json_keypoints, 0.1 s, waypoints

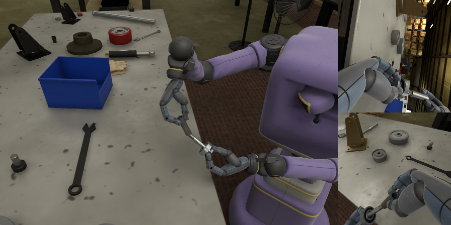R 633 -302 1125, 2 62 -78, 75 -52 -40, 8, tips 15 27 105, 26 51 106, 7 51 106. L 613 -197 1035, 17 -83 53, -81 19 55, 10, tips 17 -28 105, 26 -54 106, 7 -54 106. Camera 1118 49 1612, -61 -50 -61, -63 78 0
{"right": {"points": [630.8, -376.5, 1219.5, 622.2, -294.7, 1131.0, 643.5, -309.5, 1119.8], "thumb": [15.5, 26.7, 104.9], "index": [26.3, 50.6, 106.2], "middle": [7.2, 50.6, 106.2]}, "left": {"points": [592.7, -97.3, 970.8, 600.6, -193.9, 1043.2, 624.9, -199.6, 1026.7], "thumb": [17.2, -28.4, 104.8], "index": [26.3, -53.8, 106.4], "middle": [7.2, -53.8, 106.4]}}

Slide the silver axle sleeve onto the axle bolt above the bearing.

{"right": {"points": [633.2, -391.4, 1204.4, 626.0, -302.6, 1123.4, 641.0, -312.2, 1114.0], "thumb": [24.1, 54.7, 92.0], "index": [26.3, 31.6, 95.7], "middle": [7.2, 40.1, 101.2]}, "left": {"points": [592.4, -97.7, 971.2, 604.1, -194.9, 1041.2, 620.4, -198.8, 1030.3], "thumb": [20.6, -55.2, 91.9], "index": [26.3, -33.6, 96.1], "middle": [7.2, -42.6, 102.2]}}
